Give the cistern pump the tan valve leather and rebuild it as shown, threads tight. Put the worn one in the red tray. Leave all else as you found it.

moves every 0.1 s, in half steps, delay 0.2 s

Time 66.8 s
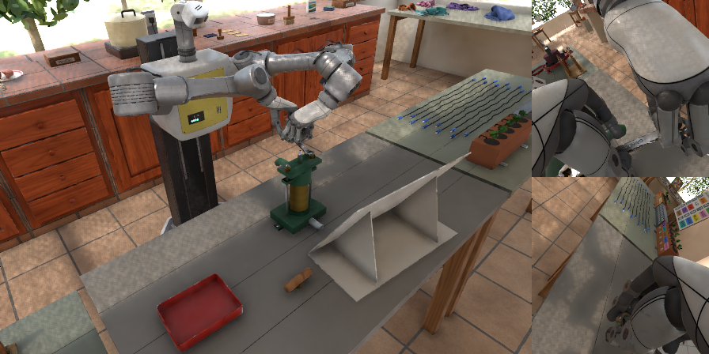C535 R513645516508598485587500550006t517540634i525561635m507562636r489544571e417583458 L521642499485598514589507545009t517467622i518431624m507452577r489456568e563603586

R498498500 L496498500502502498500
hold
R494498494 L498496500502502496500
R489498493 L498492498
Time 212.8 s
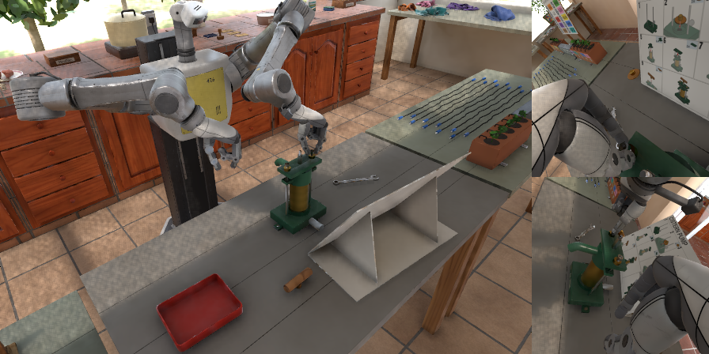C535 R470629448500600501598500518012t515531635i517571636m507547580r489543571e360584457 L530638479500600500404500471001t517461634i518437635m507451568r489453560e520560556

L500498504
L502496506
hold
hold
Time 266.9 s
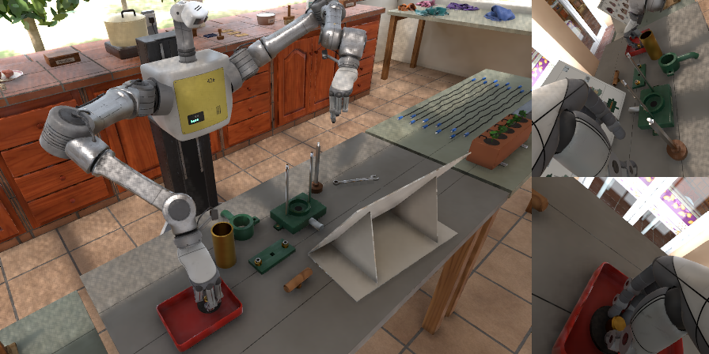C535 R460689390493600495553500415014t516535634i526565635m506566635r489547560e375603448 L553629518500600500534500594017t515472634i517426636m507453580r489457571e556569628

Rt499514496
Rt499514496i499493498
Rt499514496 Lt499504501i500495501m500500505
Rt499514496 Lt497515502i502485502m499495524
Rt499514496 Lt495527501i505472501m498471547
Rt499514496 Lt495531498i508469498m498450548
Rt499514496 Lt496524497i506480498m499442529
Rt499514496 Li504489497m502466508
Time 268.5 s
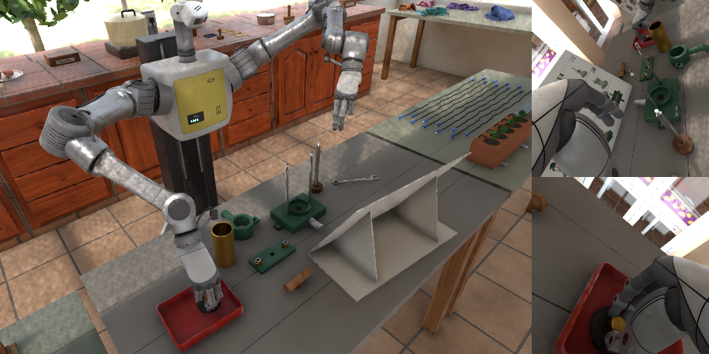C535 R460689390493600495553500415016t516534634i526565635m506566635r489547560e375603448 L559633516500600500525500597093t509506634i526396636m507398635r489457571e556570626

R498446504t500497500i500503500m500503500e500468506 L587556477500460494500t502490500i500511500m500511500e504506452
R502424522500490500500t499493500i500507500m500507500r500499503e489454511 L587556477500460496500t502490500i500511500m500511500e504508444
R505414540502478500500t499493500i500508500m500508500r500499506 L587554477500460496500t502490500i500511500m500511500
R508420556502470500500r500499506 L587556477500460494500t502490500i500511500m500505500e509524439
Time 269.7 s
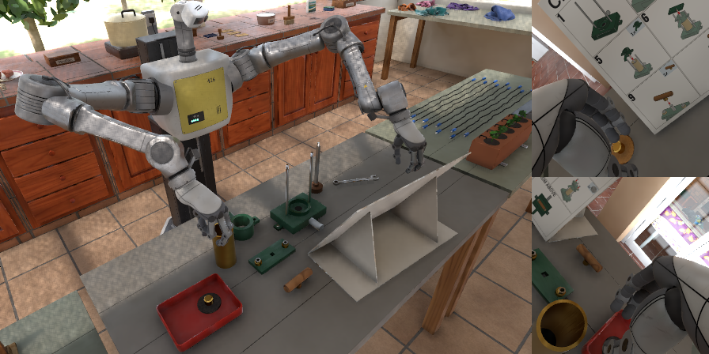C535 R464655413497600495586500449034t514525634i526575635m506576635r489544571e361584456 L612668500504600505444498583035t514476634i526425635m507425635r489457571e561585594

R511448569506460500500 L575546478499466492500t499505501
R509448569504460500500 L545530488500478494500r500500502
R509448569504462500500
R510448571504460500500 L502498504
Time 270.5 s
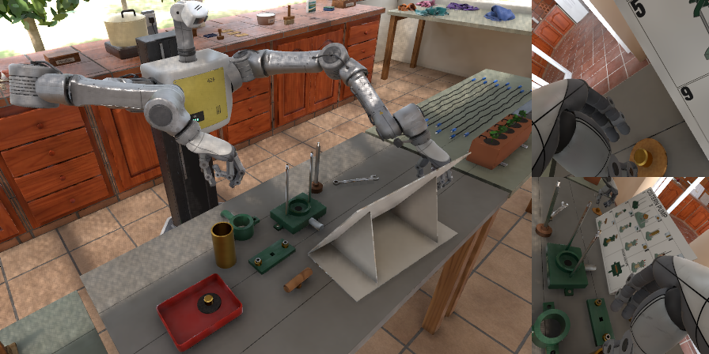C535 R469635441500600498600500502034t514525634i526575635m506576635r489544571e358577460 L631681494506600507422500563033t515474634i526424635m507424635r489457571e559603576

R501488516502492500500
L496496502
hold
hold
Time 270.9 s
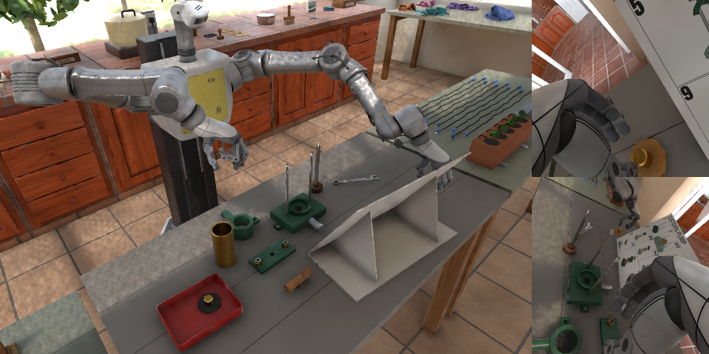C535 R471629448500600500599500517034t514525634i526575635m506576635r489544571e360576460 L632681494506600507422500563033t515474634i526424635m507424635r489457571e559603576

hold
L498498504
L498498506
hold
L496498504
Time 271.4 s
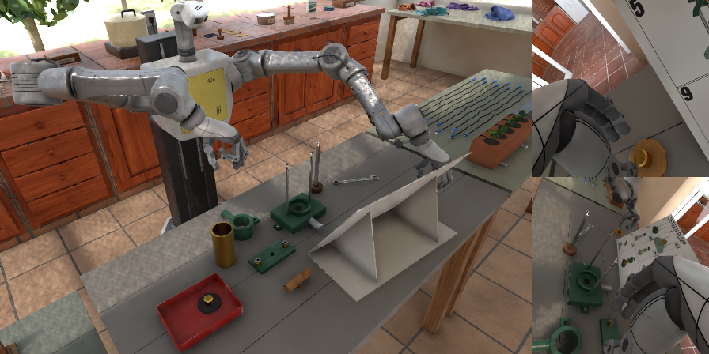C535 R471629448500600501599500517034t514525634i526575635m506576635r489544571e360576460 L632681494506600507422500563033t515474634i526424635m507424635r489457571e559603576

hold
hold
L494518500
L490536499498498502500
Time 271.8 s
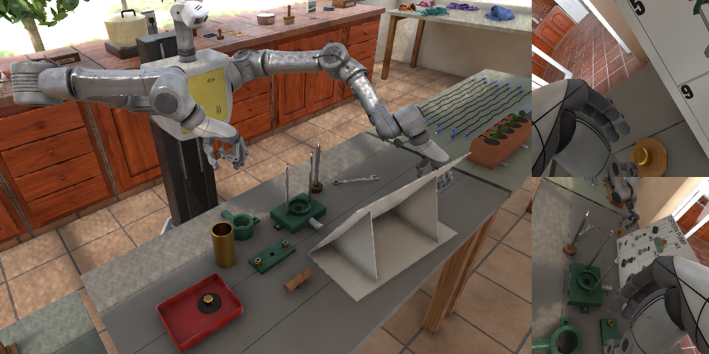C535 R470629448500600501599500517034t514525634i526575635m506576635r489544571e360576460 L631681494506600507422500563033t515474634i526424635m507424635r489457571e559603576

L492544501
L496534502
L496522504
hold
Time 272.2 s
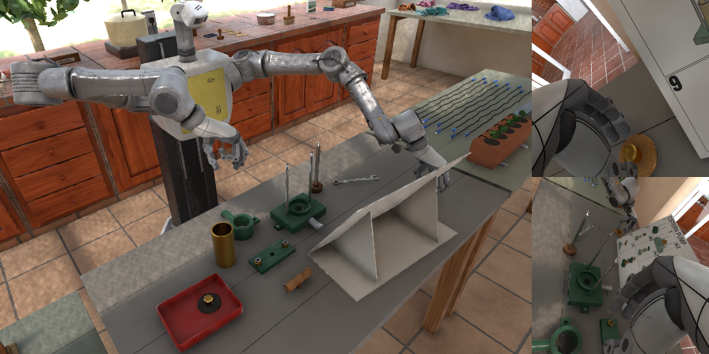C535 R471629448500600501599500517034t514525634i526575635m506576635r489544571e360576460 L630687493505600507422500562033t515474634i526424635m507424635r489457571e559606575

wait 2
Lt500499500i500501500m500501500
Lt501496500i500504500m500504500
hold
L498498502500502500500i500504500m500504500
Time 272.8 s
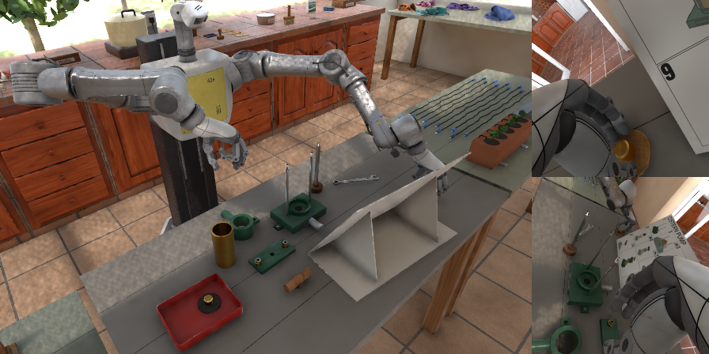C535 R470629448500600501599500517034t514525634i526575635m506576635r489544571e360576460 L630690494505600506421500562033t515474634i526424635m507424635r489457571e559608575

Lt500497500i500504500m500504500
L498498502500498500500i500504500m500504500e493506485
Re510494501 L496498504500498500500t500497500i500504500m500504500
L496496502500502500500i500504500m500504500
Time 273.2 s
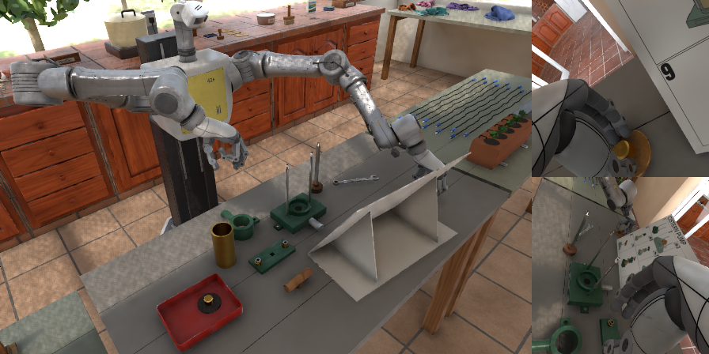C535 R470629448500600501599500517034t514525634i526575635m506576635r489544571e360576460 L630690494505600507422500563024t515470634i526429635m507429635r489457571e559608575

Lt500502500i500504500m500504500
L498498502500498500500i500505500m500502500
L498498502500498498500i500505500m500499500
L496498502500502498500i500505500
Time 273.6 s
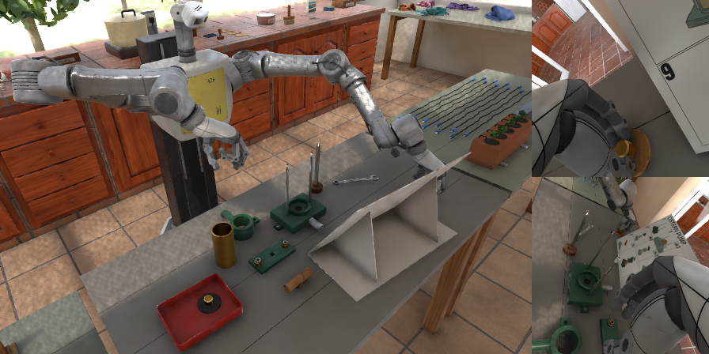C535 R470629448500600501599500517034t514525634i526575635m506576635r489544571e360575461 L630690494505600507422500563018t515468634i526434635m507434635r489457571e559608574

L496496504500502500500t500499500i500501500m500501500
Lt500494499i499502499m500504499r500500499
L498496502500498500500t501493499r500500497
L496490502t500494499
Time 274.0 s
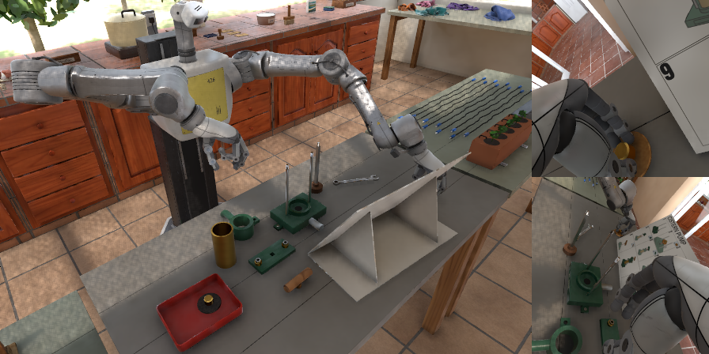C535 R470629448500600501599500517034t514525634i526575635m506576635r489544571e360575461 L630690494505600507422500563019t515471634i526439636m507433635r489457571e559607575

L492468503t500493499i499504499m500504499r500500497
L484444503t500492498i499505498m500505498r500500497
L464424503500502500500t500490498r500500497e504452528
L442412502t500489497i499505498m499505498r500500497e503438538
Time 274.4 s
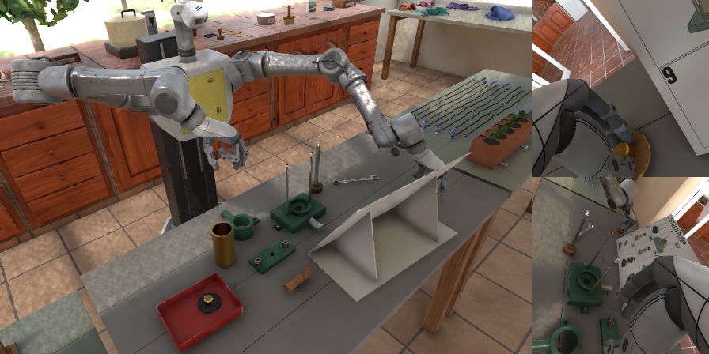C535 R471629448500600501599500517034t514525634i526575635m506576635r489544571e360575461 L630688494505600507422500562016t515468634i525438635m507435635r489457568e559606575

L424414500500504500500t500488497i499505498m499506498r500499497e497430536
L412426499t501487496i499506498m499507497r500499497e488430531
L402438498500504502500t500487496r500499497e488438525
L396446498500506502500t500486496i499507498m500507497r500499498e486444523
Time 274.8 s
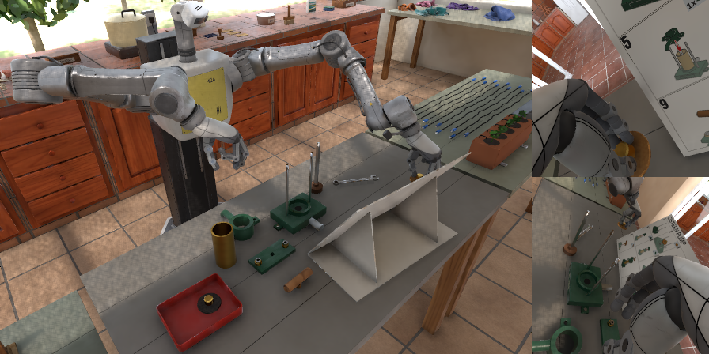C535 R470629448500600501599500517034t514525634i526575635m506576635r489544571e360575460 L620672494506600506423501563014t516468634i525439635m506436635r489456564e559592583

L394450498t500487497r500499498e483448517
L394452500500504502500t500487497r500498499e481452512
L394452500502504502500t500487496
L394452500502506502500t500486496
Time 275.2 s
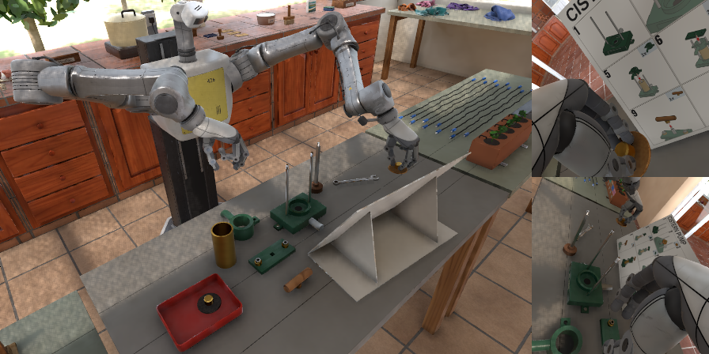C535 R470629448500600501599500517034t514525634i526575635m506576635r489544571e360575460 L599660493507600506425501566014t516468634i526439635m507436635r489455561e556579590

L394452498t500486496
L394452498502504502500t500487496e474458496
L394452498502506502500t500487496e469456492
L393452496500506502500t500487496e467458490
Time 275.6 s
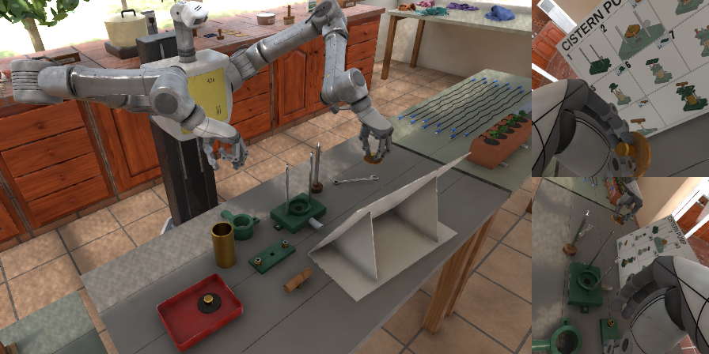C535 R470629448500600501599500517034t514525634i526575635m506576635r489544571e360575460 L578650493507600505427501568014t516468634i526440635m507436635r489453561e552569593

L394452498500506502500t500487496
L394452498502504502500t499487496
L394452498502504502500t499487496
L394454498502504502500t499487496e458460481
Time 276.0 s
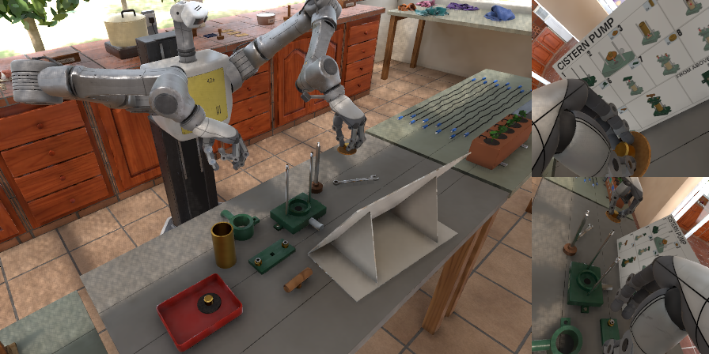C535 R470629448500600501599500517034t514525634i526575635m506576635r489544571e360575460 L556641492507600505429502571014t516468634i526440635m507436635r489453561e546560593

L392464498502506502500t499486496i499506498e456462477
L392482498t499486496e460472469
L408526499500504502500t499487496e475494458
L430570499500504502500t499487496e490516447
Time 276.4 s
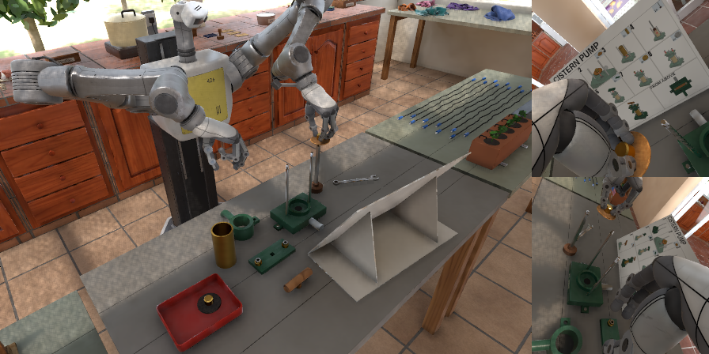C535 R470629448500600501599500517034t514525634i526575635m506576635r489544571e360575460 L535632492507600505432501573014t516468634i526440635m507436635r489453561e538552590

L444596500t499487496e499532440
L450602502500502502500t499487496e503542436
L450600502500502500500t499487496e503548434
L450600502500504500500t499487496e501556430
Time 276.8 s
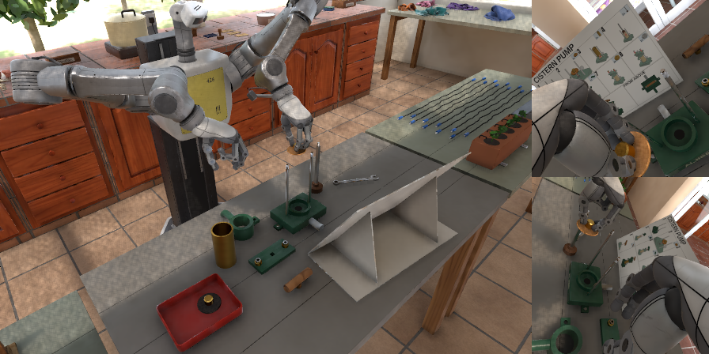C535 R470629448500600501599500517034t514525634i526575635m506576635r489544571e361575460 L518643491506600506433500574013t516468634i526440635m507436635r489453561e534553581

L459598493t499487497e501564430
L474590480t499487497e501566434
L507566457t499487496e504558450
L536538441t499486496e508548467
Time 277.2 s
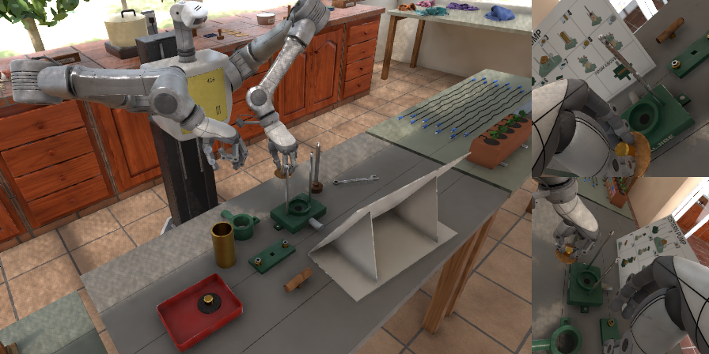C535 R470629448500600501599500517034t514525634i526575635m506576635r489544571e360575460 L509664490507600506435500576013t516467634i526440635m507436635r489453561e534563567

L555514434t498486496e506536479
L559504435498502500500t498487496e505530484
L546506450t498487496m500508497e503528484
L532512467t498487496e503526486
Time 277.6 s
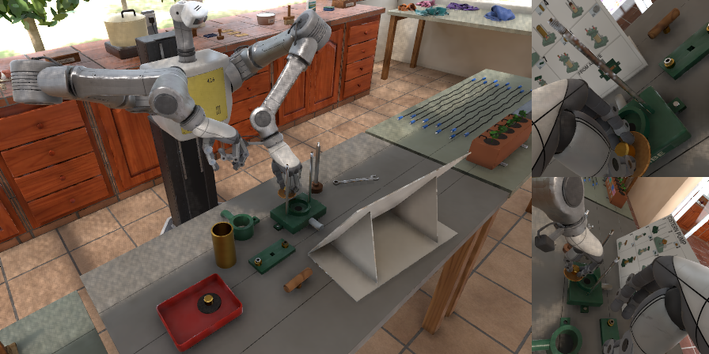C535 R470629448500600501599500517034t514525634i526575635m506576635r489544571e360575460 L513675479506600507435499576013t516467634i526440635m507436635r489453561e534573558

L517508487t498487496
Lt498487496
Lt498487496
Lt498486496i498505498
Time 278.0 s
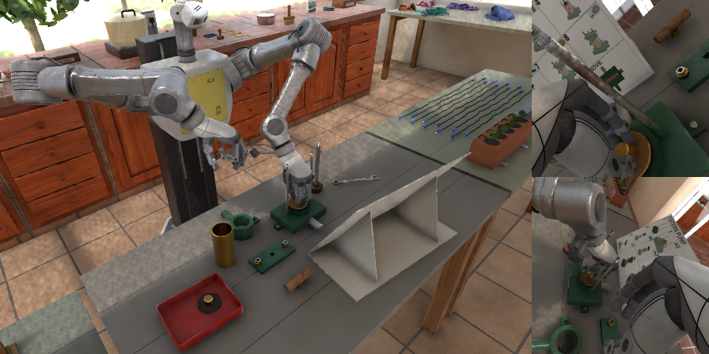C535 R470629448500600501599500517034t514525634i526575635m506576635r489544571e360575460 L520677471506600506435499576014t516468634i526440635m507436635r489453561e534577556

Lt498486496
Lt498486496
L502498500t498487496
L504496500t498487496
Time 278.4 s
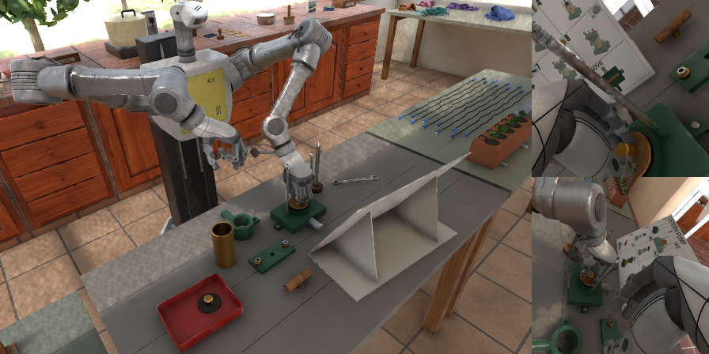C535 R470629448500600501599500517034t514525634i526575635m506576635r489544571e360575460 L520677471507600506435500576014t516468634i526440635m507436635r489453561e534577556

L502496502t498487496
Lt498486496
Lt498486496
Lt498486496i499505498
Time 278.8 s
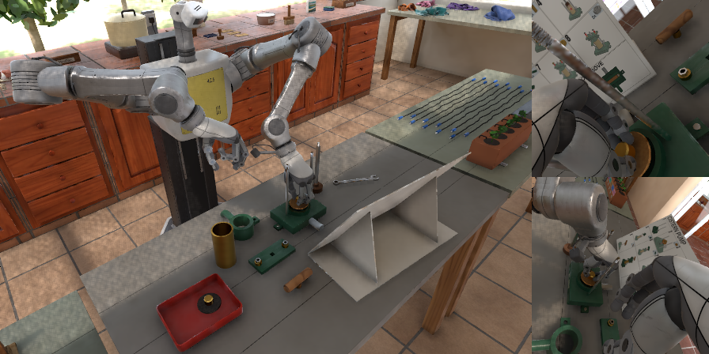C535 R470629448500600501599500517034t514525634i526575635m506576635r489544571e360575460 L521677471506600506435500576014t516468634i525440635m507436635r489453561e534577556

L500502502t498487496
L500508502t498487496
L500512502t498487496
L500514502t497487496
L498516502t497487496
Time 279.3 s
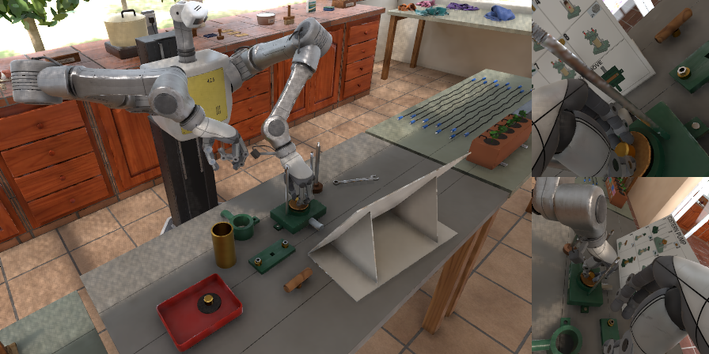C535 R470629448500600501599500517034t514525634i526575635m506576635r489544571e360575460 L521678471507600506435500576014t516468634i526440635m507436635r489453561e535578556

L498518504t497487496
L500514504t497487496
Lt497487496
Lt497486496
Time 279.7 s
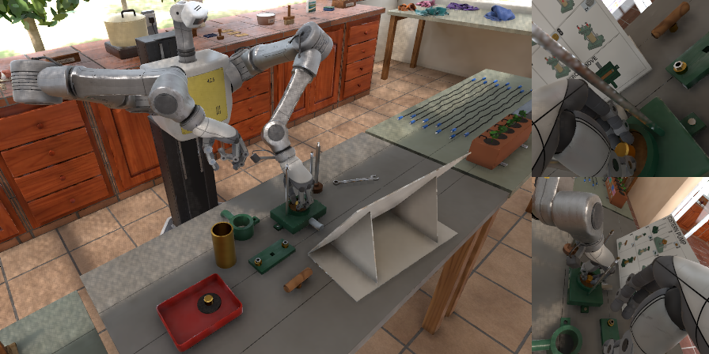C535 R470629448500600501599500517034t514525634i526575635m506576635r489544571e360575460 L521682471507600506435500576014t516468634i526440635m507436635r489453561e535581555

Lt497486496i499504499
Lt497486496
Lt497486496
R500500500500502500500t500499500i500502500m501501500 L500500502t498490497i499503499m499506497
R499512490500514500500t499495500i500506500m501505500 L500500502500498500500t499496499i500501499m500502499
R498526480500530500500t499492500i500509500m500508500 Lt500501500i500499500m500499500
R498534474498538500500t498490500i500510500m500510500
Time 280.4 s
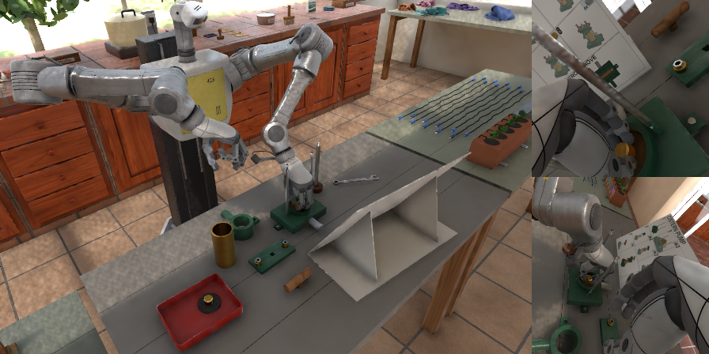C535 R470629448500600501599500516036t514525634i526576635m507577635r489544571e360575460 L521682471507600506435500576014t516468634i525440635m507436635r489453561e535582554

R498534472498540500500t498489499i500511500m500511500 L500496504t500501500i500499500m500499500
R496534472498540500500t498489499i500511500m500511500 L500478504i500499500m500499500
R496536472498538500500t498490500i500509500m500510500 L497458508t500503500i500497500m500497500e495472512
R496536474498538500500t499494500m500506500 L476456530t499505500i500493500m500493500r500501503e493462517
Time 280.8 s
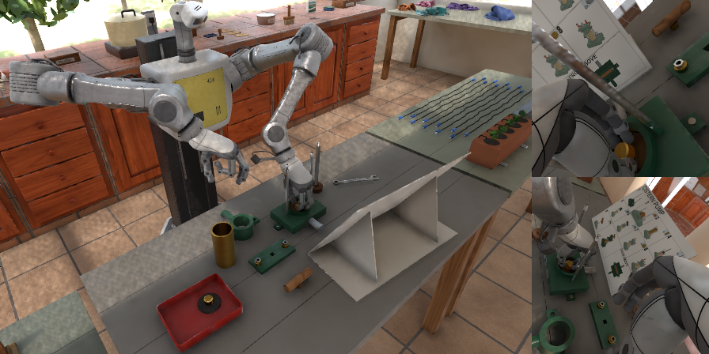C535 R470637442500600501599500489060t512513634i526589635m507589635r489544571e359576461 L521682471507600506435500576018t515470634i526438635m507434635r489453561e535582554

R496534474498540500500 L456468556t499503500i500491500m500494500r500501506e495464518
R498534474498540500500 L440480575500502500500t500501500e498468520
R498536472498538500500 L438482583500504500500t500498500r500501506e498468522
R498536472498538500500 L462466581500512500500t500497500r500502505
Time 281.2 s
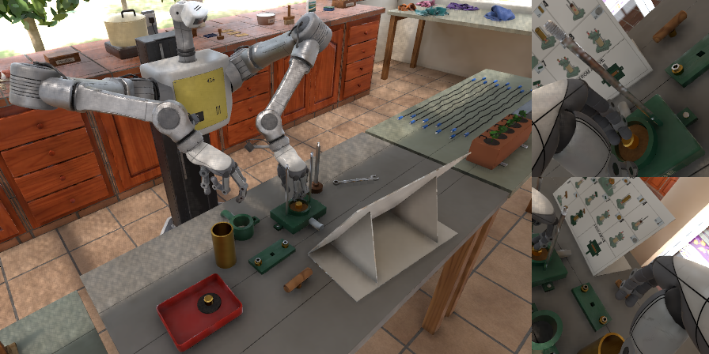C535 R469644435499600501593501462075t511505634i526596635m507597635r489544571e359577460 L515675478507600505435501576028t515474634i526430635m507428635r489454565e534574558

R498536470498540498500 L496442575502522502500
R498534472498540498500 L529426562502532504500r500501502
R498536474498538500500 L552418548500538504500e544460623
R498538480498530500500e527512488 L563416539500538504500e536464626
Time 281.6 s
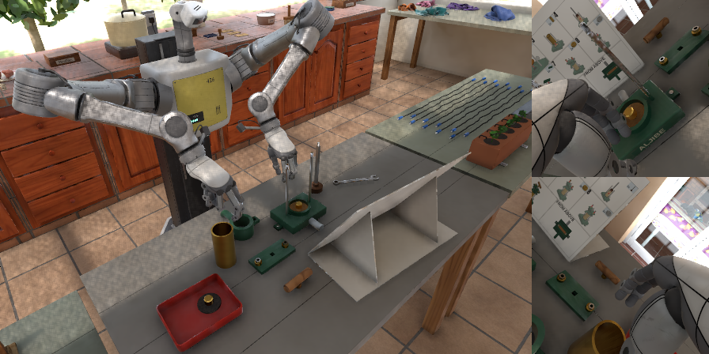C535 R468652429500600501578500438075t511505634i526596635m507597635r489544571e361580458 L509666493507600504444501583027t515471634i526428635m507428635r489456570e537566568

R499538486500520500500e523512490 L563418537500538504500e525468622
R500522494500510500500 L561420537498538504500e515472615
R498508500 L561426537498538504500e506476604
L561436537500538504500e511494591
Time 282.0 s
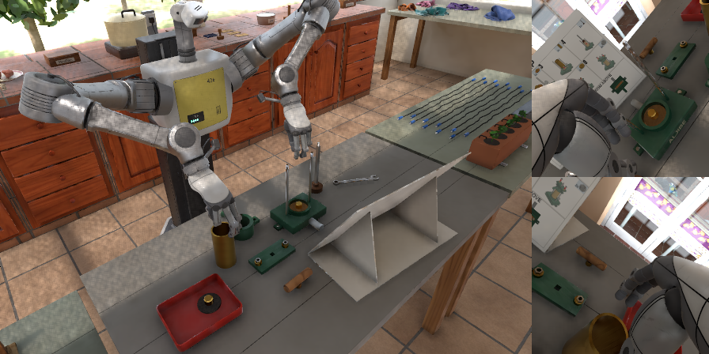C535 R468660425500600501565501424075t511505634i526596635m507597635r489544571e365583456 L522650501506600502469500595027t515471634i526428635m507428635r489456571e545559594

L563446537500538502500e512506577
L565458537500538502500e511510563
L563466535500538502500e516518551
L559470536502538502500
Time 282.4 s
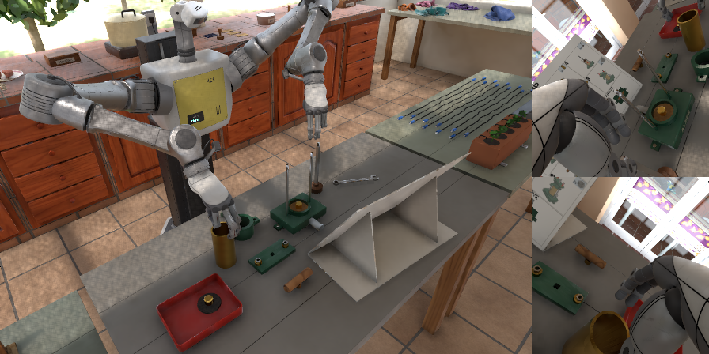C535 R468660425500600500565500424075t511505634i526596635m507597635r489544571e366584455 L535637508503600500496500600027t515471634i526428635m507428635r489456571e548557614

L559472536502538502500
L555476534502536504500
L546478531502532504500
L528486520502520502500
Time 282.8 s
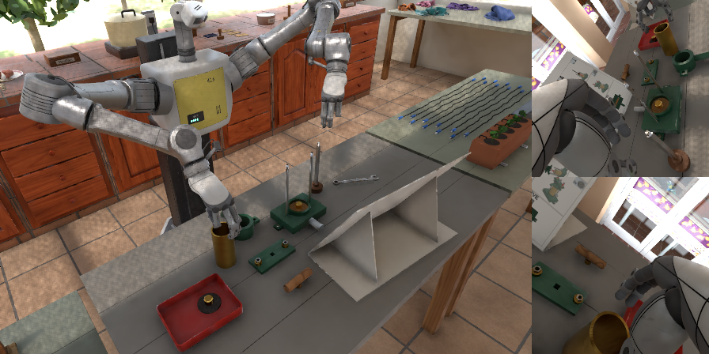C535 R468660425500600500565500424075t511505634i526596635m507597635r489544571e366583455 L548631515501600499522501598027t515471634i526428635m507428635r489456571e552563625

hold
hold
hold
hold
